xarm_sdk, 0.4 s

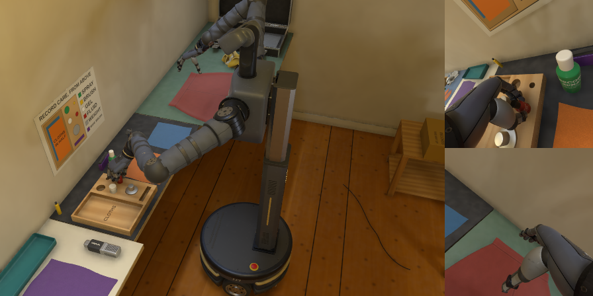R 440 -424 235, 0 0 -100, 100 0 0, 96, tips 15 -12 123, 21 106 124, 4 106 125, -13 107 122, -28 104 102. L 557 283 64, 0 -1 -100, -80 -60 0, 17, tips 15 -31 124, 23 -62 125, 6 -62 125, -10 -43 56, -22 -42 51. Base. Camera -189 1435 1343, 17 -74 -65, -97 -24 1
right.set_servo_cartesian([440.1, -424.1, 234.7, 180.0, 0.0, 90.0])
right.set_gripper_position(850)
right.move_thumb(14.9, -12.0, 123.1)
right.move_index(21.1, 105.6, 124.2)
right.move_middle(3.9, 106.3, 125.3)
right.move_ring(-12.6, 106.7, 121.6)
right.move_little(-28.2, 104.3, 102.2)
left.set_servo_cartesian([556.5, 283.3, 64.2, 179.8, -0.5, -52.9])
left.set_gripper_position(146)
left.move_thumb(15.2, -30.6, 123.9)
left.move_index(23.5, -62.4, 125.4)
left.move_middle(6.4, -61.9, 124.9)
left.move_ring(-10.0, -43.2, 55.8)
left.move_little(-21.8, -41.6, 51.4)
base.move(0.0, 0.0, 0.0)

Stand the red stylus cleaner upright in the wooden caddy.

right.set_servo_cartesian([440.2, -424.1, 234.6, 180.0, 0.0, 90.0])
left.set_servo_cartesian([557.0, 283.4, 55.9, 179.8, -0.5, -53.0])
left.set_gripper_position(15)
left.move_thumb(16.3, -45.8, 119.3)
left.move_index(22.7, -53.8, 122.2)
left.move_middle(6.0, -54.3, 121.9)
left.move_ring(-10.1, -43.5, 55.6)
left.move_little(-21.1, -40.8, 52.2)
